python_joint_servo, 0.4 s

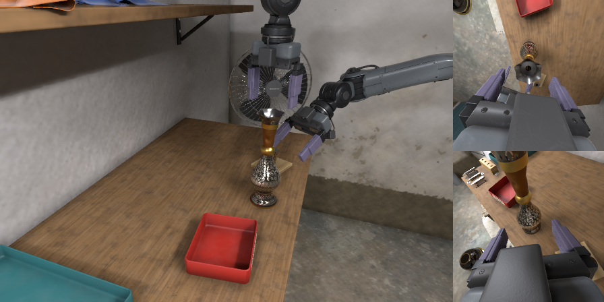R joints -11 1 15 84 -58 -24 -14, 422 -153 140, 53 62 -57, 76 -65 0, 94. L joints 79 -10 -103 60 -75 -4 -135, 472 -94 292, 0 0 -100, 91 -42 0, 94. Torso joints 740. Base. Camera 420 575 488, 21 -87 -45, -97 -24 1
right.servo_j([-0.194, 0.020, 0.268, 1.473, -1.016, -0.416, -0.244])
right.gripper.move(0.094)
left.servo_j([1.377, -0.172, -1.792, 1.042, -1.311, -0.066, -2.355])
left.gripper.move(0.094)
torso.move(0.740)
base.move(0.000, 0.000, 0.000)

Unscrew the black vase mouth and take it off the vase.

right.servo_j([-0.127, 0.003, 0.220, 1.334, -0.931, -0.392, -0.328])
left.servo_j([1.354, -0.181, -1.813, 1.009, -1.285, -0.070, -2.374])
left.gripper.move(0.086)
